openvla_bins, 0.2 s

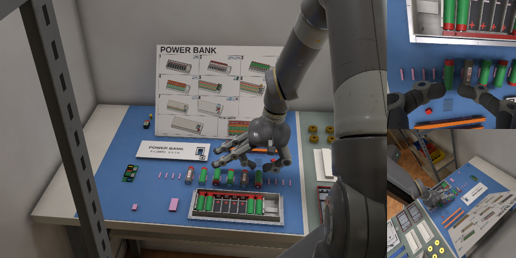R 186 112 1253, -12 80 59, -98 -18 5, 17, tips 0 -21 158, 30 123 159, 0 19 161, -30 124 158. Base. Camera 860, -5 -82 -57

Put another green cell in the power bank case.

128 129 129 128 128 128 29 128 128 128 128 128 128 128 128 128 128 128 128 128 128 128
